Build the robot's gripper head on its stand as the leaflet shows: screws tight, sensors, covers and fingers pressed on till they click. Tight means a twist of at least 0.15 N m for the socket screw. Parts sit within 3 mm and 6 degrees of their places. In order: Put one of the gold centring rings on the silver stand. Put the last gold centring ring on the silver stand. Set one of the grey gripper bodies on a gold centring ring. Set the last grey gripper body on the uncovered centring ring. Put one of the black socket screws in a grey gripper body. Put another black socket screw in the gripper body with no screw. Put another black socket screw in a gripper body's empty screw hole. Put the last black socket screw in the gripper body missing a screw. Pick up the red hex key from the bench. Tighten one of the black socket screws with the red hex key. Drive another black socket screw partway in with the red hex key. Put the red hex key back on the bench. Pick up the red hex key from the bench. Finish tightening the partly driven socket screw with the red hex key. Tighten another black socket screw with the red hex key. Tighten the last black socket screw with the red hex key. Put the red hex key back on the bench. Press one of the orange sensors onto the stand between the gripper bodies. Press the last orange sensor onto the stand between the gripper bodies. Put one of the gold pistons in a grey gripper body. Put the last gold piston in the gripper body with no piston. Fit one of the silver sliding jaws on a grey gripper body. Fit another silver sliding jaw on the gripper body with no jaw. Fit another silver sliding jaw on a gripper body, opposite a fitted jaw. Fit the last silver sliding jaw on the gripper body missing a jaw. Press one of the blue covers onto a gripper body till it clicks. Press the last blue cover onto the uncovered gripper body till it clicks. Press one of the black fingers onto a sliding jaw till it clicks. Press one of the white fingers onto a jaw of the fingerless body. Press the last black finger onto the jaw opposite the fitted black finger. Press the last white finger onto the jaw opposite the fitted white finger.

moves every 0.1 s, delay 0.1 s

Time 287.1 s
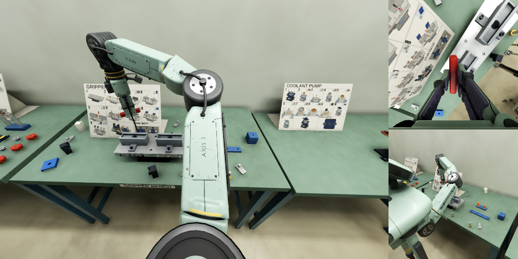C541 R428576366500600500542500409015e503536321 E501541

R500500500500540500500
R500499499500525500500
R500496500500512500500
R500494500500500500500
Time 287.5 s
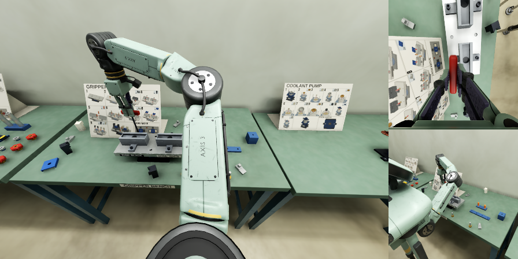C541 R428576366500600500482500402015e503533320 E501541

R500494500500478500500
R500498500500457500500
R500500500500447500500
R499500499500444500500
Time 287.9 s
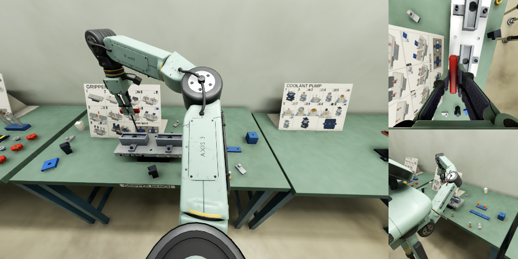C541 R428574366500600500513500401015e503534321 E501541

R500499499500446500500
R500500500500445500500
R500500500500445500500e499512506
R500500500500445500500
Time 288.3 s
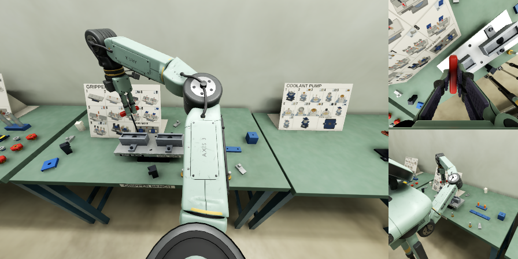C541 R428574366500600500587500451015e503540323 E501541

R500500500500446500500e499504502
R500500500500445500500
R500500500501444500500
R500500500501444500500
